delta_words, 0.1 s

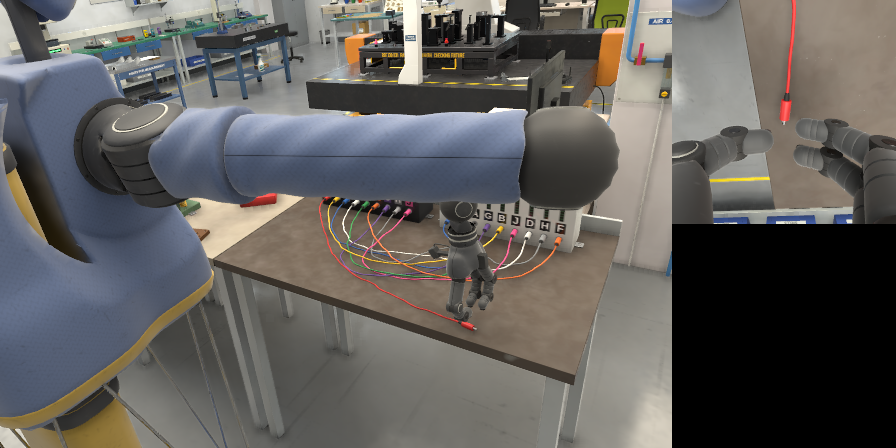R 236 723 891, 11 99 -10, 66 0 75, 20, tips 0 -22 158, 15 20 160, -15 21 160. Base. Camera 779, -5 47 88, 99 10 0

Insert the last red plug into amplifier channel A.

R left 9 down 25 away 10 tipaway 0 close 5t500504498i500497499m500496498 B500500500
